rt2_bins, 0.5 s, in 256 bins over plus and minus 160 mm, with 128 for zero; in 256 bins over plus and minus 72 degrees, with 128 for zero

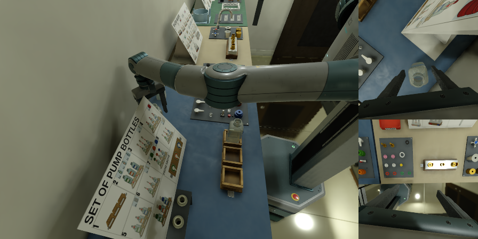R 440 -382 277, 0 0 -100, 0 -100 0, 128. L 773 306 75, -10 7 -99, 54 84 0, 89. Base. Camera 441 742 662, 28 -58 -77, -93 -36 -7

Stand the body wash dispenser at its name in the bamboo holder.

0 128 128 128 128 128 128 0 128 128 127 128 128 128 157 128 128 128
